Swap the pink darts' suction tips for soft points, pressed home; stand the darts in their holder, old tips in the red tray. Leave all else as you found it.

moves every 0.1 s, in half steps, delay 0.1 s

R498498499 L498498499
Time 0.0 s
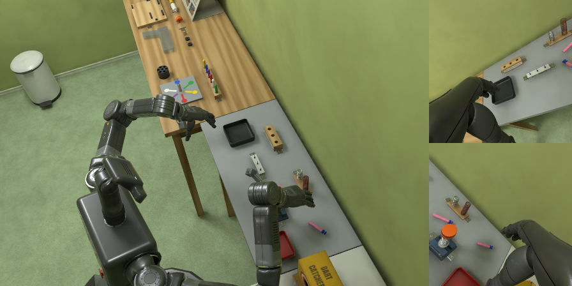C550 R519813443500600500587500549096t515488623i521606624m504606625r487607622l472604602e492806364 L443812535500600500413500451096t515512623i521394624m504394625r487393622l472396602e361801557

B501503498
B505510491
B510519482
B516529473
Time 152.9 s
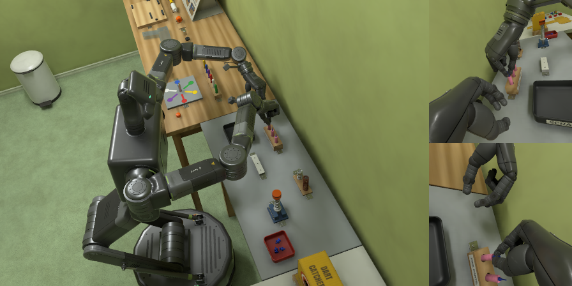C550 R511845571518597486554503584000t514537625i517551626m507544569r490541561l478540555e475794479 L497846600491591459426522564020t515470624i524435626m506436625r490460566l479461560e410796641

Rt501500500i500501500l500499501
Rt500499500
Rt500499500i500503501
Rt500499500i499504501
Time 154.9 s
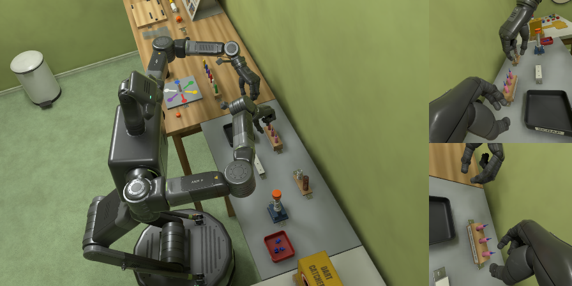C550 R505829547518597486554502584018t515524624i515569626m507544574r490540566l479539559e481785453 L490834597491591459426522564020t515470624i524435626m506436625r490460566l479461560e401791642

R479470433 L465444488
R486480457 L478464491
hold
R498496494
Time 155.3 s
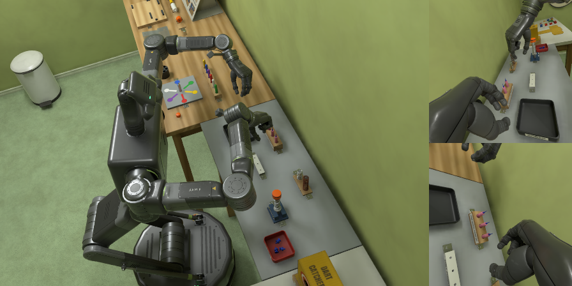C550 R501823533518597486554502584018t515524624i515569626m507544574r490540566l479539559e480782440 L483823595491591459426522564020t515470624i524435626m506436625r490460566l479461560e395788642

hold
L498498498
hold
hold
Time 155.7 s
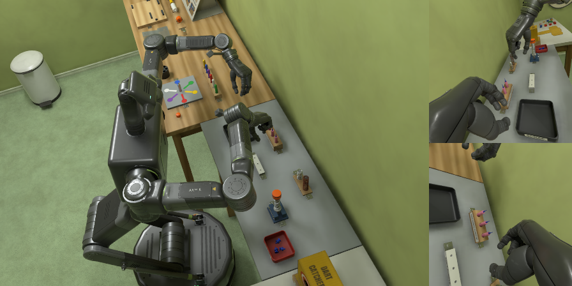C550 R501823533518597486554503584018t515524624i515569626m507544574r490540566l479539559e480782440 L483822595491591459426522564020t515470624i524435626m506436625r490460566l479461560e395788642

hold
L498496498
hold
hold
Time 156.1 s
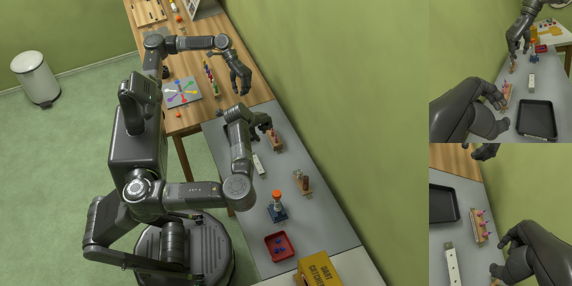C550 R501823533518597486554503584018t515524624i515569626m507544574r490540566l479539559e480782440 L482822595491591459426522564020t515470624i524435626m506436625r490460566l479461560e395788642

hold
hold
hold
hold
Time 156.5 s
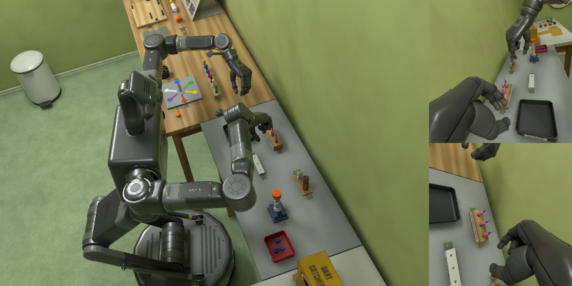C550 R501823533518597486554503584018t515524624i515569626m507544574r490540566l479539559e480782440 L482822595491591459426522564020t515470624i524435626m506436625r490460566l479461560e395788642

done
